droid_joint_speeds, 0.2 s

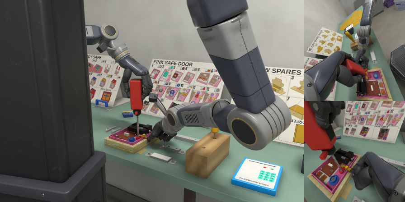R joints 62 22 -107 77 9 -18 71, 476 -3 29, 9 66 -74, 99 -14 0, 0, tips 21 44 81, 17 48 124, 6 44 75, -10 40 66, -22 39 60. L joints 35 66 -87 81 95 -65 -53, 470 43 196, -2 0 -100, 3 100 0, 35, tips 19 -21 124, 22 -73 126, 5 -70 125, -12 -67 121, -28 -85 110. Torso joints 706. Base. Camera -414 -250 428, 93 25 -27, 26 -97 -1

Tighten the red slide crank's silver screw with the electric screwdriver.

[0.00, 0.00, 0.00, -0.01, 0.00, 0.00, 0.00, 1.00, 0.000, 0.000, 0.000, 0.000, 0.000, 0.000, 0.000, 0.000, 0.000, 0.000, 0.000, 0.000, 0.000, 0.000, 0.000, 0.16, -0.03, -0.09, 0.29, -0.34, 0.29, 0.71, 0.79, -0.006, 0.000, -0.003, 0.000, 0.000, 0.000, 0.000, 0.000, 0.000, 0.003, 0.006, -0.005, 0.000, 0.000, 0.000, 0.000, 0.000, 0.000, 0.00]
